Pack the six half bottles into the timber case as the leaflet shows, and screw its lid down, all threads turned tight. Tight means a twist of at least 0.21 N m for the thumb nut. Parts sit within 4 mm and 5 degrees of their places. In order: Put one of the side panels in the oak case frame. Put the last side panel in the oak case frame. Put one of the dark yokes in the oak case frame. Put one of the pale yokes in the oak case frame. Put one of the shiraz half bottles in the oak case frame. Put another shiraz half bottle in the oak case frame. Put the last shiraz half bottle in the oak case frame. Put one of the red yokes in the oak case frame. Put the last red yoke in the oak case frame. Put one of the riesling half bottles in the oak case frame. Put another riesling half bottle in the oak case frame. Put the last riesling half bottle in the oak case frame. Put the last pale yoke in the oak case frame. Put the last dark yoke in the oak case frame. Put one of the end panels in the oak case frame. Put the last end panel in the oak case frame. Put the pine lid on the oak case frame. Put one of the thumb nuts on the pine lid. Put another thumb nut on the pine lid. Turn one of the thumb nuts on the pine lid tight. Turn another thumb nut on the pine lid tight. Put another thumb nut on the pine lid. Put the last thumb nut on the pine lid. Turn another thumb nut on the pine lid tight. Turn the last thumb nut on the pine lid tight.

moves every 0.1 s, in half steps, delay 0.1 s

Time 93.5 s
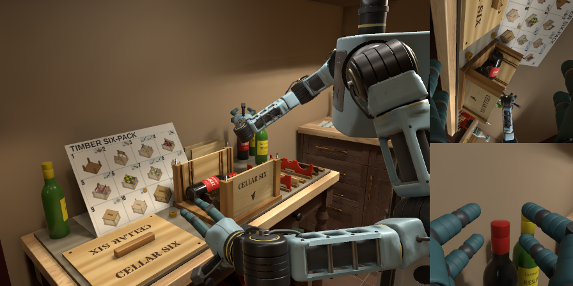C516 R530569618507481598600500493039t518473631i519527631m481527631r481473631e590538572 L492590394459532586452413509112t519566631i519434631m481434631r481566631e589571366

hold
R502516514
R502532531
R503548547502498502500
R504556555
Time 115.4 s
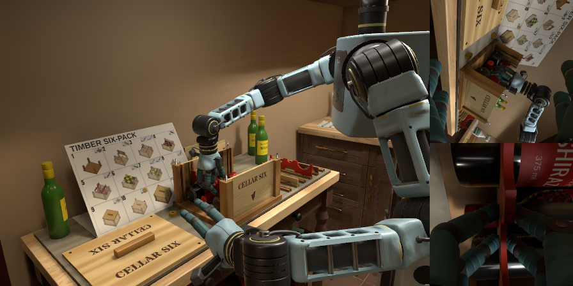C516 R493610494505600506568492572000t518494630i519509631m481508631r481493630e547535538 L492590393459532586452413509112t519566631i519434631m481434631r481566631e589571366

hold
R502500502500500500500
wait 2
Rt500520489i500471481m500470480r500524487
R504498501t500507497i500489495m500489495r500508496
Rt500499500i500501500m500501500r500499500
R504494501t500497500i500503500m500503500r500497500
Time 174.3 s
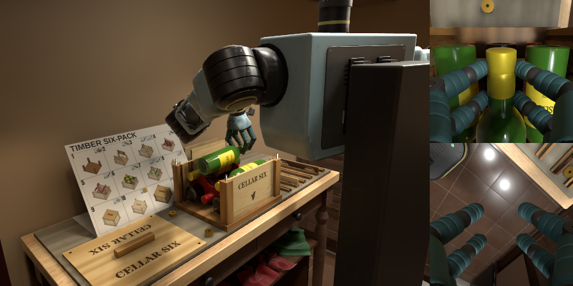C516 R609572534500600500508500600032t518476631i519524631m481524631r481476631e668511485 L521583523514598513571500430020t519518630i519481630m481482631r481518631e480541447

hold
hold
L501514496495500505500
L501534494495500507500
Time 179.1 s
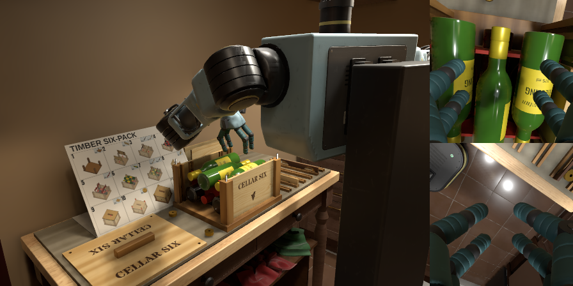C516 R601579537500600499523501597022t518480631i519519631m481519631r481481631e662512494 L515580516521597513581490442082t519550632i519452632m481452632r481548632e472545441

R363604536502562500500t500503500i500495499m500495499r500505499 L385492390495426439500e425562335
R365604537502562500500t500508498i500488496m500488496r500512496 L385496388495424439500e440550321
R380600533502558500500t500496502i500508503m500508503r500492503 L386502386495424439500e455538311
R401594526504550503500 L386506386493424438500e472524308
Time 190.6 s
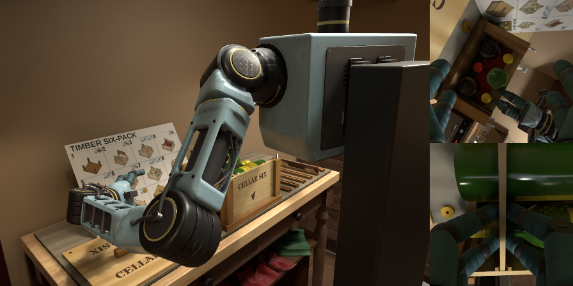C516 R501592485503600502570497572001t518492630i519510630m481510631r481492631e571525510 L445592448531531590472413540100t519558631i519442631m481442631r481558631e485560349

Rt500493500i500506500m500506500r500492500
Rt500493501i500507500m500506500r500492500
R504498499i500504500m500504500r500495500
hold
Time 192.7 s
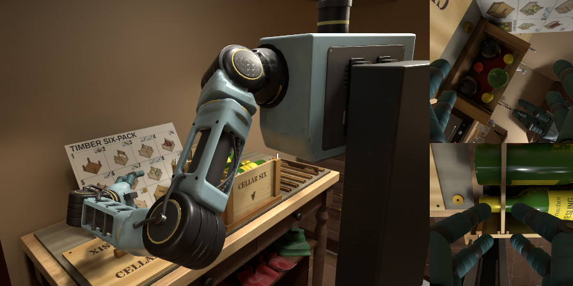C516 R501574484503600502567497574018t518483631i519517631m481517631r481483631e570517513 L445592444528531591471413539100t519558631i519442631m481442631r481558631e491560346

B494476547
R504498501 B493472555
B493468562
B492464568
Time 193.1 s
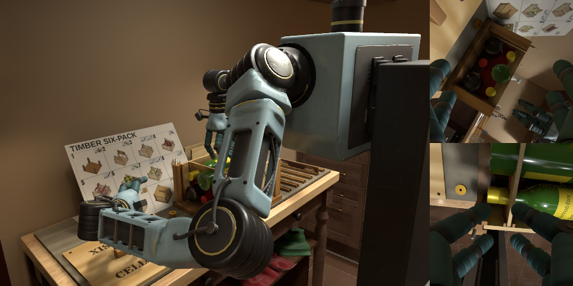C516 R501574478502600502558497581018t518483631i519517631m481517631r481483631e567517515 L451592433517531593467413535100t519558631i519442631m481442631r481558631e506560341

B492461574
L504498501 B491459579
B491457582
B491456584
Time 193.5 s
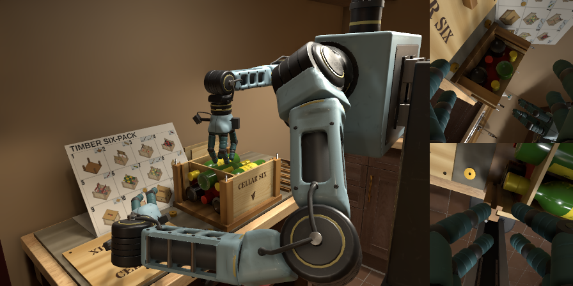C516 R503574469502600503540497592018t518483631i519517631m481517631r481483631e559517519 L463592414497531595460413527100t519558631i519442631m481442631r481558631e536560336

B492456585
B491456585
B491457584
B491458581
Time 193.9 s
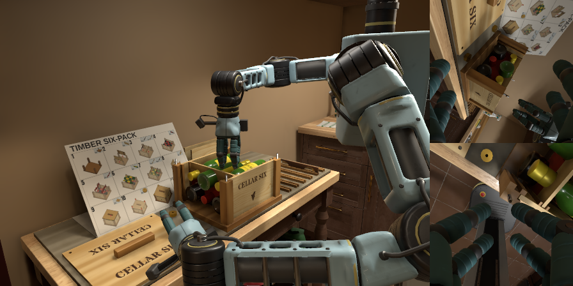C516 R507574459501600503516497599018t518483631i519517631m481517631r481483631e549517521 L482592396474531591454413517100t519558631i519442631m481442631r481558631e571560338

B492460577
B492462572
B492465567
B493469561
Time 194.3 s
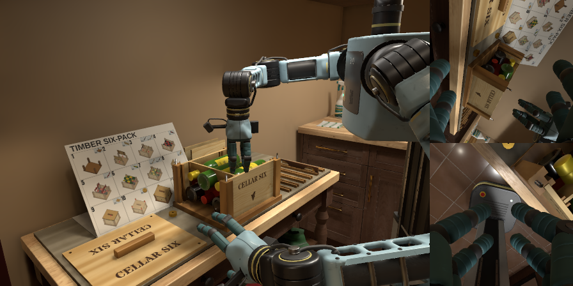C516 R514574450500600503491497600018t518483631i519517631m481517631r481483631e539517520 L505592382452531582452413505100t519558631i519442631m481442631r481558631e609560350

B494473553
B495477544
B495482536
B496487527
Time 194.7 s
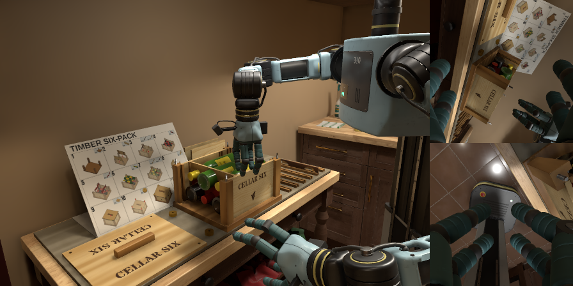C516 R518574446500600503478497597018t518483631i519517631m481517631r481483631e534517519 L518592378441531575452413499100t519558631i519442631m481442631r481558631e623560358

B498492517
hold
hold
hold
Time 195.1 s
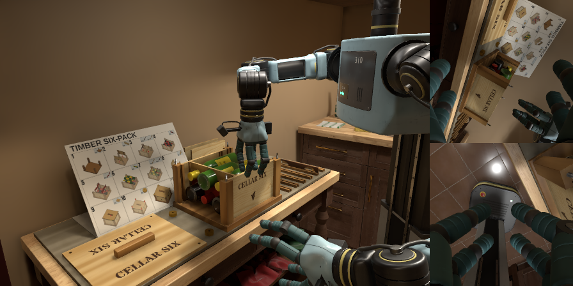C516 R520574444499600503473497596018t518483631i519517631m481517631r481483631e532517518 L524592376437531571452413496100t519558631i519442631m481442631r481558631e630560362

R504496525493508495500 B500500501
R510494556483516489500
R516496599472524484500
R520498634465530479500
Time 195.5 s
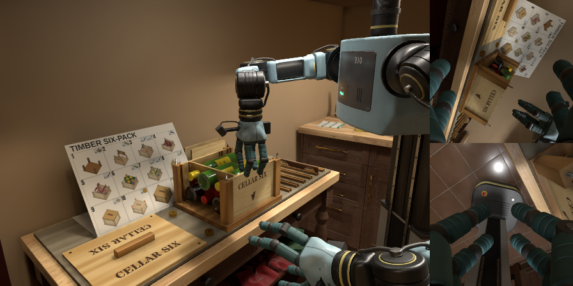C516 R520574446501600501475500597018t518483631i519517631m481517631r481483631e532518522 L524592376437531572452413496100t519558631i519442631m481442631r481558631e630560362

R529504660463532478500
R537508671465532479500
R545514675470532481500
R551520675474532482500
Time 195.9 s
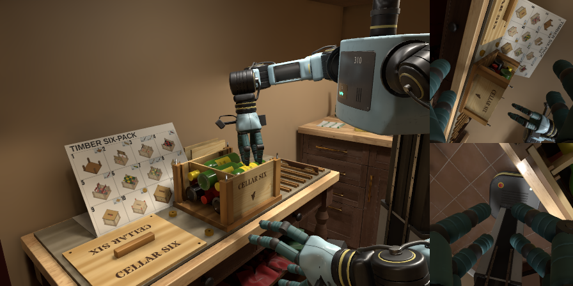C516 R523574467510598481492520598018t518483631i519517631m481517631r481483631e540523551 L524592376437531571452413496100t519558631i519442631m481442631r481558631e630560362

R555524674480530485500
R557528672484530487500
R561532671488528488500
R566534668492528489500
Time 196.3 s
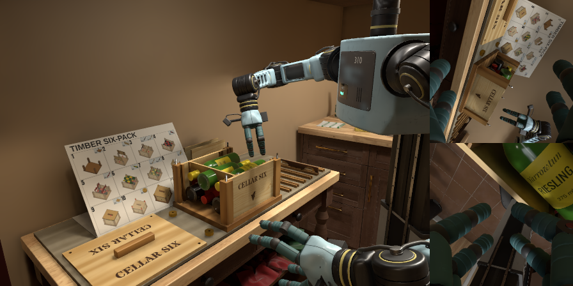C516 R531577494514593466510533594018t518483631i519517631m481517631r481483631e564522577 L524592376437531572452413496100t519558631i519442631m481442631r481558631e630560362

R570536666495528491500
R575538663499528492500
R579540659505528495500
R584542656509528495500e640434499
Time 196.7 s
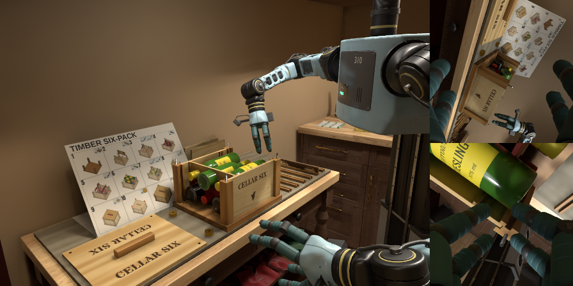C516 R541583519513591460526536590018t518483631i519517631m481517631r481483631e591514588 L524592376437531571452413496100t519558631i519442631m481442631r481558631e629560362

R588544653513528496500
R591546651517528496500
R595548648520528499500
R598548644524528500500
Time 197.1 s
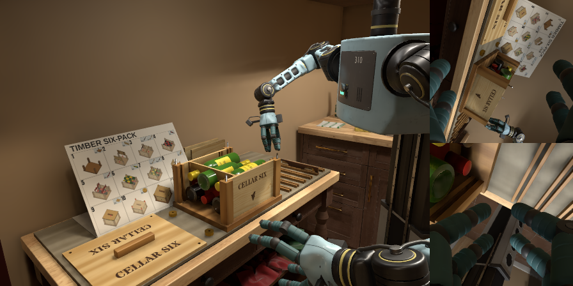C516 R555591546508593463541530586018t518483631i519517631m481517631r481483631e616501586 L524592376437531571452413496100t519558631i519442631m481442631r481558631e629560362

R603550639529530498500e574450467
R607550635533532499500e566454465
R610550628538532500500e556458466
R612550620540532500500
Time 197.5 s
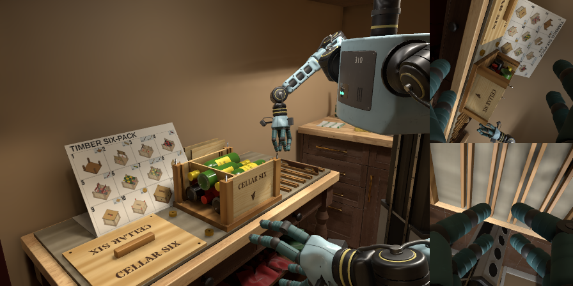C516 R570598568503597476555518581018t518483631i519517631m481517631r481483631e627494581 L524592376437531571452413496100t519558631i519442631m481442631r481558631e629560362

R600548600540530500500
R585548579536526501500
R557552549526518500500
R530554527
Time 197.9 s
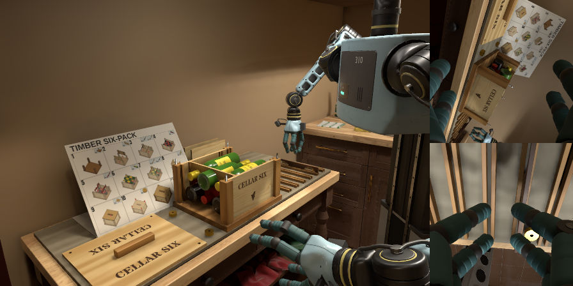C516 R584605582500600494566505575018t518483631i519517631m481517631r481483631e630490579 L524592376437531571452413496100t519558631i519442631m481442631r481558631e629560362

R511540510
hold
R500510500
hold
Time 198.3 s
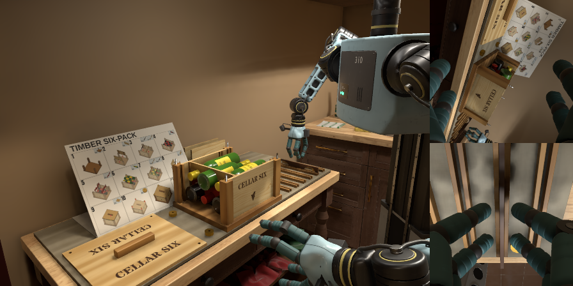C516 R587612586500600500570500572018t518483631i519517631m481517631r481483631e627492581 L524592376437531571452413496100t519558631i519442631m481442631r481558631e629560362

hold
hold
hold
hold
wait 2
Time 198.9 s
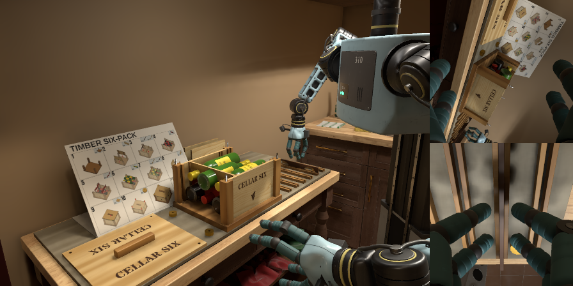C516 R587613586500600500570500572018t518483631i519517631m481517631r481483631e627492581 L524592376437531571452413496100t519558631i519442631m481442631r481558631e629560362

hold
R500524498e493518509
R500546500500502502500e479532517
R500562500e470546522
R500562502
R500544500500500500500
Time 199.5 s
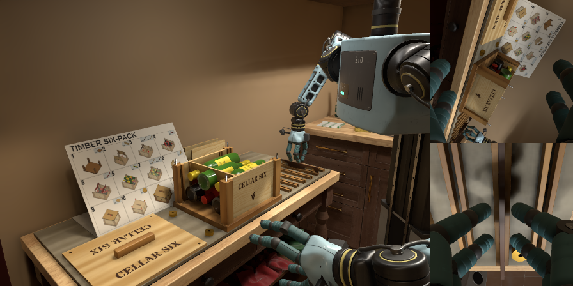C516 R587618586500600500570500571018t518483631i519517631m481517631r481483631e624496583 L524592376437531571452413496100t519558631i519442631m481442631r481558631e629560362

hold
hold
R502502498
hold
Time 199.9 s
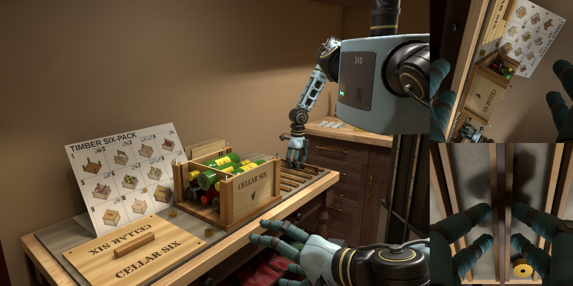C516 R587623586500600500570500571018t518483631i519517631m481517631r481483631e621500585 L524592377437531571452413496100t519558631i519442631m481442631r481558631e629561362

hold
hold
hold
Rt500505500i500496500m500495500r500504500
hold
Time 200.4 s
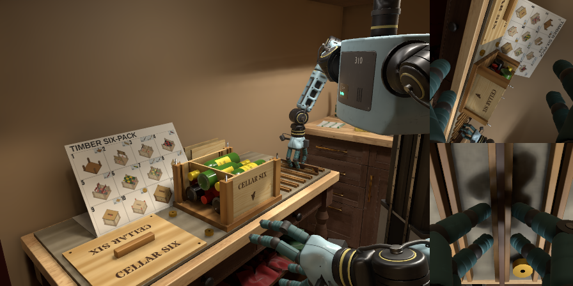C516 R587623586500600500570500571018t518483631i519517631m481517631r481484631e621500585 L524592376437531571452413496100t519558631i519442631m481442631r481558631e629561362

Rt500505500m500495500r500504500
Rt500505500i500496500m500495500r500504500
Rt500505500i500496500m500495500r500504500
Rt500505500m500495500r500504500
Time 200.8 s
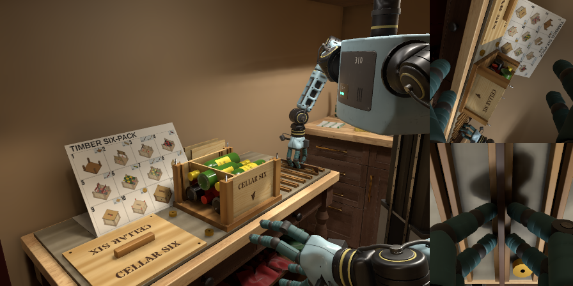C516 R587623586500600500570500571007t518490631i519513631m481511631r481488631e621500585 L524592376437531571452413496100t519558631i519442631m481442631r481558631e629561362

Rt501500500i500496501m500499500r500504501
Rt500500499i500496500m500500499r500504500
Rt500507497i500494497m500491496r500507497
Rt500517492i500480488m500476487r500521488
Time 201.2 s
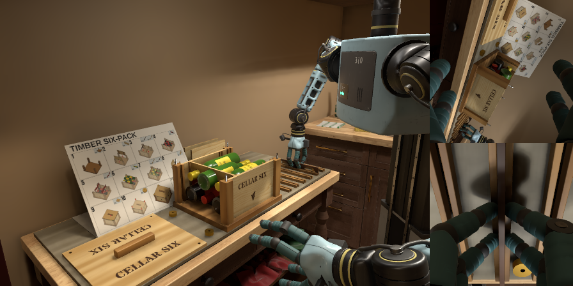C516 R587623586500600500570500571003t519490631i519510632m481511631r481491632e621500585 L524592376437531571452413496100t519558631i519442631m481442631r481558631e629561362

Rt500525486i500468478m500465476r500533476
Rt500526484i500465474m500462472r500535473
R500486500m500463473
R500462500i500466475
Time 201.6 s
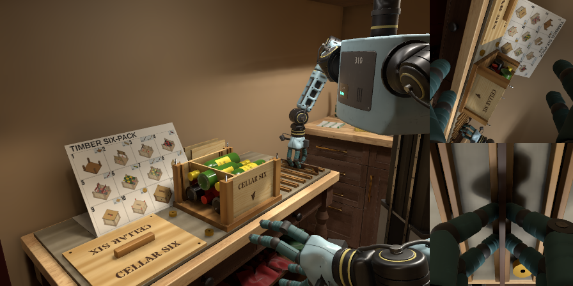C516 R587623586500600500570500572000t519493630i519509630m481508631r481493630e621500585 L524592376437531571452413496100t519558631i519442631m481442631r481558631e629561362

R489436492498502498500r500534474
R466416481499502494500
R435408462498502490500
R403408443498500486500e491498503
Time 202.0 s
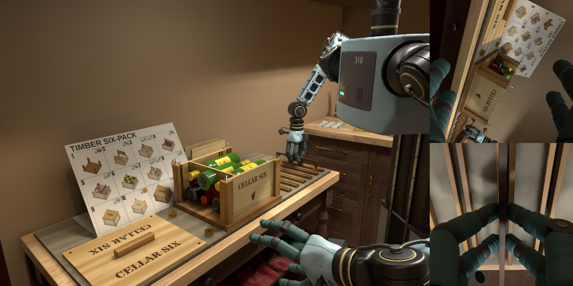C516 R585614585501600499570500571000t519493630i519509630m481508631r481493630e624495583 L524592377437531571452413496100t519558631i519442631m481442631r481558631e629561362

R381410428496500485500e469520516
R371412418498502488500e456536524
R370412410499502490500
R373410404
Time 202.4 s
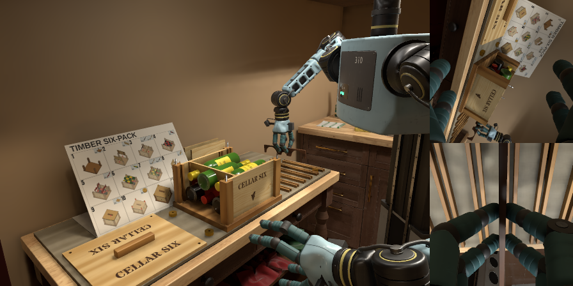C516 R568601574509600498571495570000t519493630i519509630m481508631r481493630e622496584 L524592376437531571452413496100t519558631i519442631m481442631r481558631e629560362

R378408397502500498500
R380408393503500505500
R386412386505500509500
R390416381504500511500
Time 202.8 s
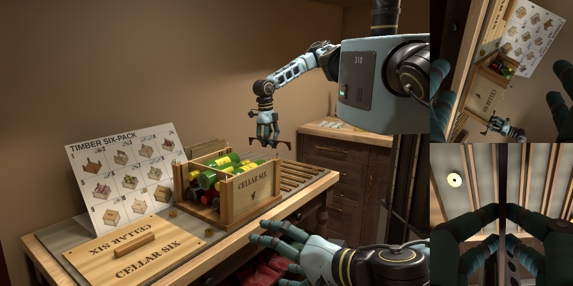C516 R549587559510600500571493570000t519493630i519509630m481508631r481493630e610503588 L524592376437531571452413496100t519558631i519442631m481442631r481558631e629560362

R394426373504500513500t500524485i500465474
R398438370502500514500
R406456373500498512500
R416476382499498510500
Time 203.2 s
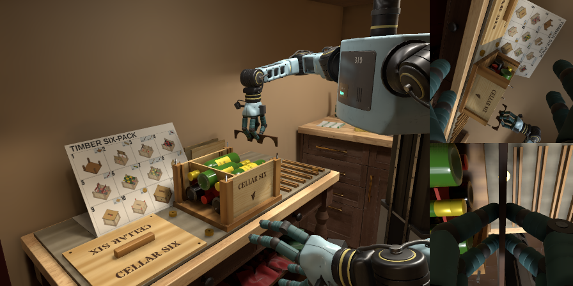C516 R532576540503600502571496570000t519493630i519509630m481508631r481493630e591512588 L524592376437531571452413496100t519558631i519442631m481442631r481558631e629560362

R434498401497498508500e392538462
R449520422495498505500e417526463
R468536447e447522474
R482546471
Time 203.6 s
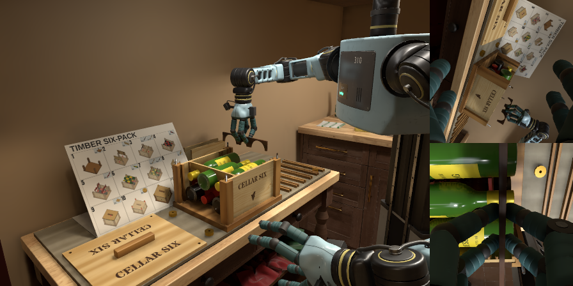C516 R521576525500600501571499571000t519493630i519509630m481508631r481493630e573519583 L524592376437531571452413496100t519558631i519442631m481442631r481558631e630560362

R494542489
hold
hold
hold
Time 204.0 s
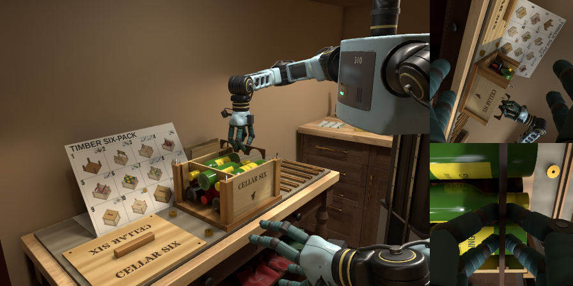C516 R520582522500600500570500571000t519493630i519509630m481508631r481493630e569522580 L524592376437531571452413496100t519558631i519442631m481442631r481558631e630560362

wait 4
R504498501
hold
Rt500523486i500465473m500464474r500535473
hold
hold
R502502500500498498500
R500506500503498496500
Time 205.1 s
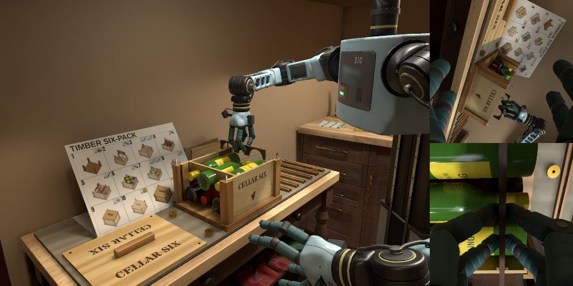C516 R520582522500600500570500571000t519493630i519509630m481508631r481493630e569522580 L524592376437531571452413496100t519558631i519442631m481442631r481558631e630560362

R500512500505496497500
R500514500
R500514500502498498500
R502512500
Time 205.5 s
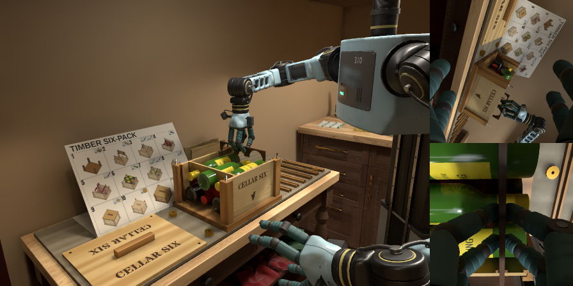C516 R520583522501600502569498572000t519493630i519509630m481508631r481493630e568523580 L524592376437531571452413496100t519558631i519442631m481442631r481558631e630560362

R502512500
R502512500
R502512500
hold
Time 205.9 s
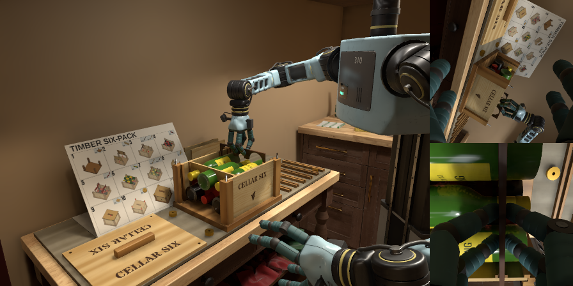C516 R520586522502600502569497572000t519493630i519509630m481508631r481493630e568524579 L524592376437531571452413496100t519558631i519442631m481442631r481558631e630560362

hold
hold
hold
R504516501
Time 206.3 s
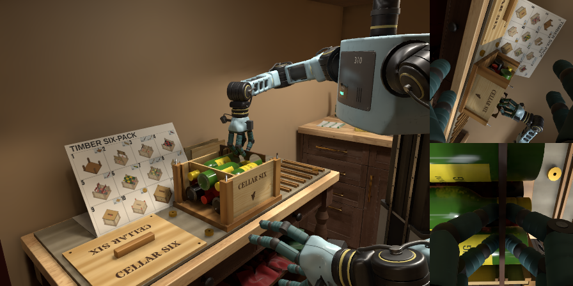C516 R520587522502600502569497572000t519493630i519509630m481508631r481493630e568524579 L524592376437531571452413496100t519558631i519442631m481442631r481558631e630560362

R502530500
R502540500
R502538500
R502526500
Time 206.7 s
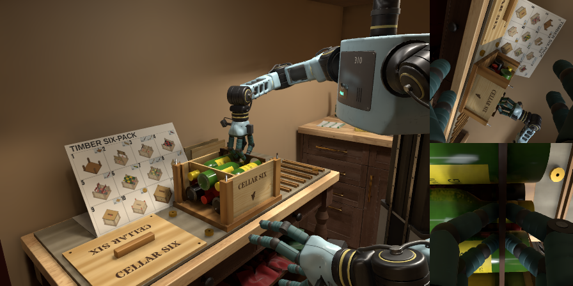C516 R520591522502600502569497572000t519493630i519509630m481508631r481493630e568525579 L524592376437531571452413496100t519558631i519442631m481442631r481558631e630560362

hold
hold
R502502500
hold
hold
